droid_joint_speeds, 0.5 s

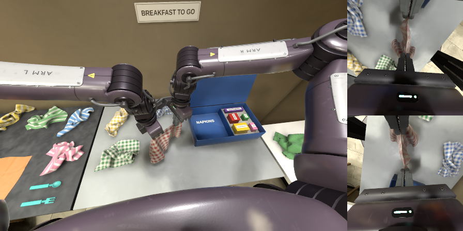R joints 112 30 -109 109 -70 20 55, 429 -63 226, -6 13 -99, 90 43 0, 2. L joints 113 27 -105 121 -69 11 120, 384 29 225, 5 -13 -99, -90 -43 1, 2. Torso joints 765. Base. Head -8 52. Camera 130 -11 669, 61 -9 -79, -14 -99 0

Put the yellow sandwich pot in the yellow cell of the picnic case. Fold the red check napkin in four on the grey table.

[0.06, 0.02, 0.05, 0.00, -0.02, 0.01, 0.56, 0.96, 0.08, 0.04, -0.05, -0.23, 0.00, 0.21, -0.81, 1.00, 0.003, 0.000, 0.000, 0.000, 0.00, 0.00]
